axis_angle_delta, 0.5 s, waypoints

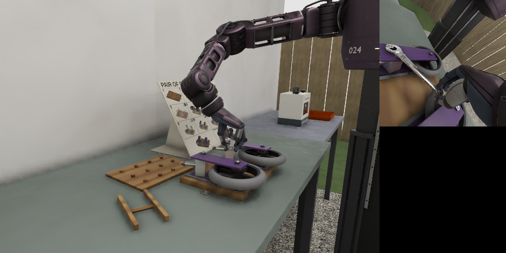R 430 -146 98, -3 1 -100, -89 46 3, 13, tips 13 26 104, 20 51 105, 6 51 105, -9 36 47, -18 35 42. Base. Camera 836 448 307, -41 -89 -21, -91 42 1

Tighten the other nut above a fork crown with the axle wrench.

position: 1.2 -1.2 0.0; rotation: 0.03 0.01 -1.00 6.6; gripper: 0.1; thumb: 0.2 1.7 -0.6; index: -0.2 -0.9 -0.3; middle: -0.1 -0.8 -0.4; ring: 0.0 0.0 0.0; little: 0.0 0.0 0.0
base: 0.0 0.0 0.0
